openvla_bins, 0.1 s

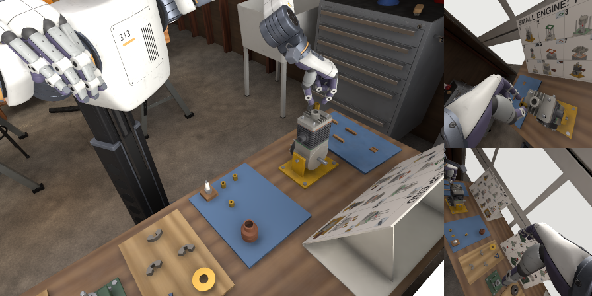R -220 -96 402, 10 74 66, 91 20 -37, 96, tips 15 -12 123, 21 106 124, 4 106 125, -13 107 122, -28 104 102. L 256 -128 764, 11 74 66, -99 4 11, 8, tips 16 -30 124, 16 -63 125, 6 -43 71, -10 -41 62, -21 -39 56. Base. Camera 668, -10 -74 -67

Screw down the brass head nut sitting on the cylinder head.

128 128 128 128 128 128 255 128 128 128 128 128 128 128 128 128 128 128 128 128 128 128 128 129 128 124 97 101 22 128 128 128 128 128 128 128 128 128 128 128 128 128 128 128 128 128 128
